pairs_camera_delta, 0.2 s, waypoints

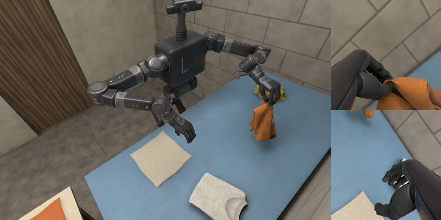R 97 129 913, 9 72 69, 92 20 -33, 47, tips 15 16 124, 21 78 126, 4 78 125, -13 78 122, -28 80 110. L 510 -33 876, 31 88 35, -39 -22 89, 0, tips 14 -38 125, 20 -52 126, 4 -51 126, -13 -47 122, -28 -49 109. Base. Camera 1712, -9 -72 -69

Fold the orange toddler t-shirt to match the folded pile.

R: position x=+0 y=+0 z=+0 rotation rx=+0.0 ry=-0.3 rz=-0.8 grip=-1 thumb thumb_x=+0 thumb_y=+0 thumb_z=+0 middle middle_x=+0 middle_y=+0 middle_z=+0 ring ring_x=+0 ring_y=-1 ring_z=+1 little little_x=+0 little_y=+0 little_z=+0 | L: position x=+0 y=+12 z=-13 rotation rx=-1.7 ry=-3.4 rz=-3.8 thumb thumb_x=+3 thumb_y=-20 thumb_z=-7 index index_x=-1 index_y=+12 index_z=-5 middle middle_x=+0 middle_y=+5 middle_z=-3 ring ring_x=+0 ring_y=-1 ring_z=+0 little little_x=+0 little_y=-1 little_z=+0 | base forward=+0 left=+0 turn_left=+0.0
